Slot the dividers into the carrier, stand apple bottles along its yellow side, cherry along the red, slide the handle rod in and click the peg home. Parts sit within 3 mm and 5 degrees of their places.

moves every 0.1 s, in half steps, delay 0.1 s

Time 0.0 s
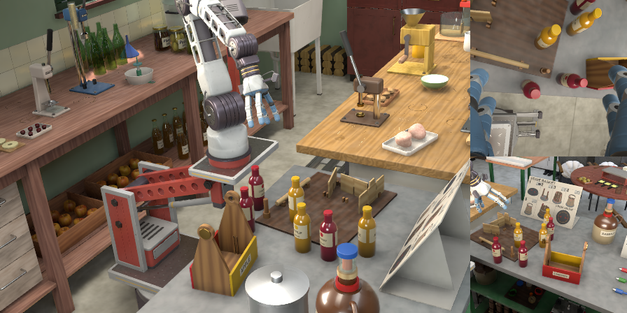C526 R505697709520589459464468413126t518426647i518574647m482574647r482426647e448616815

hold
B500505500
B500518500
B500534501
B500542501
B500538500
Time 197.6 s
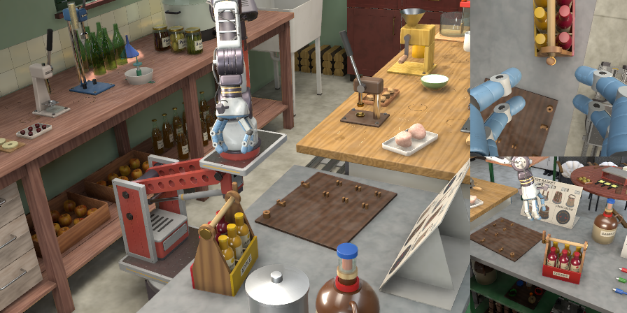C526 R481695655497595470407508536058t518463646i518537646m482537646r482463647e481609765

done
